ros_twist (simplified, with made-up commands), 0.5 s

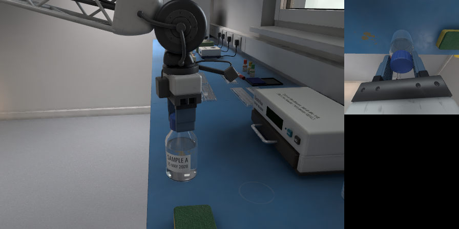R 762 646 133, 0 0 -100, 83 -55 0, 45. Camera 1093 250 356, -62 69 -38, 75 66 -2

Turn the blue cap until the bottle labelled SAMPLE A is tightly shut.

twist: {linear: {x: 0.000, y: 0.000, z: 0.002}, angular: {x: 0.00, y: 0.00, z: 0.01}}
gripper: {position: 0.058}
